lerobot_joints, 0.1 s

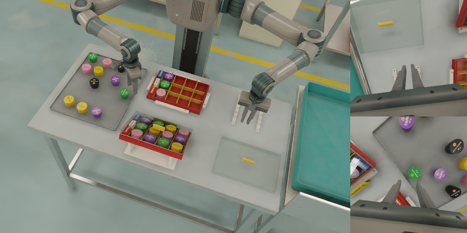R joints 89 31 -88 102 -91 91 -67, 601 -126 72, 0 1 -100, -68 -73 0, 52. L joints 108 62 -110 97 -82 84 35, 596 447 102, 0 0 -100, 2 -100 0, 17. Torso joints 636. Base. Camera 1521 318 1277, -57 -13 -81, -33 94 8
{"right_j1.pos": 88.7, "right_j2.pos": 31.4, "right_j3.pos": -87.9, "right_j4.pos": 101.9, "right_j5.pos": -90.8, "right_j6.pos": 91.2, "right_j7.pos": -66.7, "right_grip.pos": 41, "left_j1.pos": 107.6, "left_j2.pos": 61.9, "left_j3.pos": -109.8, "left_j4.pos": 96.9, "left_j5.pos": -82.5, "left_j6.pos": 84.5, "left_j7.pos": 34.5, "left_grip.pos": 13, "t1.pos": 636.0, "forward.pos": 0.0, "left.pos": 0.0, "turn_left.pos": 0.0}

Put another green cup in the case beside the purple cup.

{"right_j1.pos": 88.2, "right_j2.pos": 34.4, "right_j3.pos": -88.1, "right_j4.pos": 100.5, "right_j5.pos": -91.7, "right_j6.pos": 90.8, "right_j7.pos": -73.0, "right_grip.pos": 41, "left_j1.pos": 107.5, "left_j2.pos": 61.9, "left_j3.pos": -109.9, "left_j4.pos": 96.8, "left_j5.pos": -82.5, "left_j6.pos": 84.5, "left_j7.pos": 34.5, "left_grip.pos": 13, "t1.pos": 636.0, "forward.pos": 0.0, "left.pos": 0.0, "turn_left.pos": 0.0}
